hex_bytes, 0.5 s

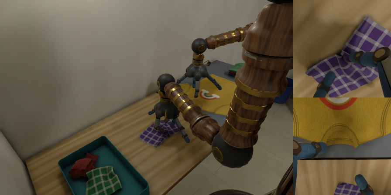R 249 655 997, -1 100 1, -11 1 -99, 88, tips 0 -53 179, 146 0 157, 0 54 179, -146 0 157. L 55 725 755, 0 100 0, -78 0 -62, 46, tips 0 33 179, 144 0 160, 0 -33 179, -144 0 159. Base. Camera 778, -4 57 82, 100 8 0

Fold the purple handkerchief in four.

8008008008008008008C98008008008008008008008008008008008006C47F378B800800800C30800800800800800800800800800800800800800800800
